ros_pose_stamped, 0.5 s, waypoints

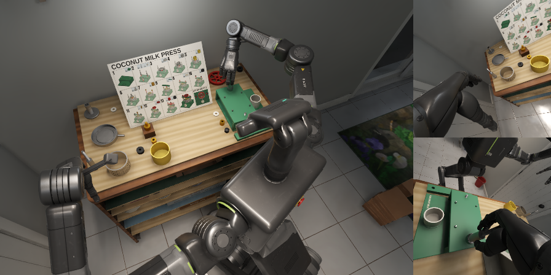R 457 -372 149, 1 1 -100, -52 85 0, 23, tips 15 27 124, 23 66 125, 6 66 125, -10 40 66, -22 40 59. L 372 368 320, 0 0 -100, -98 18 0, 96, tips 15 12 123, 21 -106 124, 4 -106 125, -13 -107 122, -28 -104 102. Base. Camera -60 351 977, 37 -41 -83, -72 -69 1
right_pose: {position: {x: 0.4573, y: -0.3719, z: 0.1494}, orientation: {x: -0.271, y: 0.963, z: 0.003, w: 0.004}}
right_gripper: {position: 0.0235}
right_thumb: {thumb_x: 0.0148, thumb_y: 0.0272, thumb_z: 0.1244}
right_index: {index_x: 0.0233, index_y: 0.0657, index_z: 0.1252}
right_middle: {middle_x: 0.0064, middle_y: 0.0656, middle_z: 0.1251}
right_ring: {ring_x: -0.0098, ring_y: 0.0402, ring_z: 0.0656}
right_little: {little_x: -0.0217, little_y: 0.0396, little_z: 0.0591}
left_pose: {position: {x: 0.3725, y: 0.3682, z: 0.3197}, orientation: {x: -0.641, y: 0.767, z: 0.002, w: 0.000}}
left_gripper: {position: 0.0960}
left_thumb: {thumb_x: 0.0150, thumb_y: 0.0120, thumb_z: 0.1231}
left_index: {index_x: 0.0211, index_y: -0.1057, index_z: 0.1242}
left_middle: {middle_x: 0.0040, middle_y: -0.1062, middle_z: 0.1253}
left_ring: {ring_x: -0.0125, ring_y: -0.1069, ring_z: 0.1215}
left_little: {little_x: -0.0281, little_y: -0.1044, little_z: 0.1022}
base: {forward: 0.0000, left: 0.0000, turn_left: 0.000}

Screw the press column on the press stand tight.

right_pose: {position: {x: 0.4571, y: -0.3734, z: 0.1486}, orientation: {x: -0.279, y: 0.960, z: 0.000, w: 0.001}}
right_gripper: {position: 0.0223}
right_thumb: {thumb_x: 0.0149, thumb_y: 0.0292, thumb_z: 0.1244}
right_index: {index_x: 0.0234, index_y: 0.0642, index_z: 0.1252}
right_middle: {middle_x: 0.0064, middle_y: 0.0641, middle_z: 0.1251}
right_ring: {ring_x: -0.0098, ring_y: 0.0403, ring_z: 0.0650}
right_little: {little_x: -0.0213, little_y: 0.0395, little_z: 0.0585}
left_pose: {position: {x: 0.3717, y: 0.3678, z: 0.3196}, orientation: {x: -0.641, y: 0.767, z: 0.002, w: 0.001}}
base: {forward: 0.0000, left: -0.0001, turn_left: 0.000}
